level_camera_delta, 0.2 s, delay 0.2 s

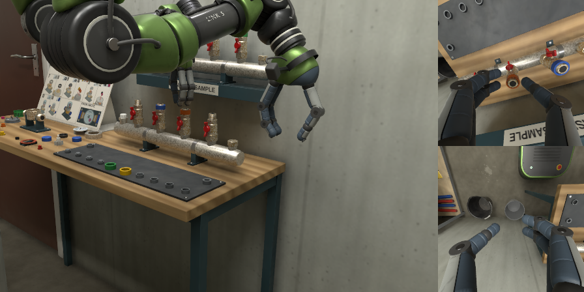R 136 180 752, -1 100 0, -84 0 54, 37, tips 0 -28 146, 12 27 147, -12 27 147. L -104 199 1164, 0 100 0, -48 0 88, 34, tips 0 26 146, 12 -25 147, -12 -25 146. Base. Camera 375, 1 28 96, 100 -3 0

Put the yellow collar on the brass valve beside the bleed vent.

R499499499500500500500t500500500i500500500m500500500 L427526416500527500499t500500500i500500500m500500500 B500500500
